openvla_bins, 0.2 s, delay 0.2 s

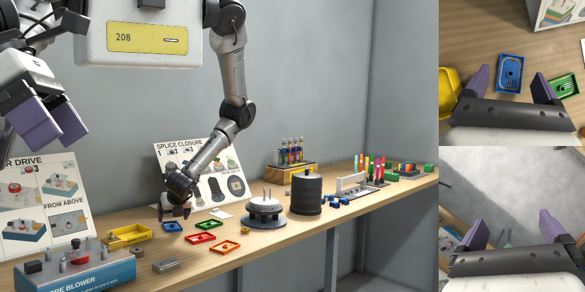R -200 -15 519, 56 83 6, 3 5 -100, 94. L -161 237 1437, -22 67 71, 94 -4 33, 78. Base. Camera 502, 1 -99 -15

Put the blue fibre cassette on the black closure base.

128 128 128 128 128 128 255 128 134 129 128 128 128 212 128 128 128
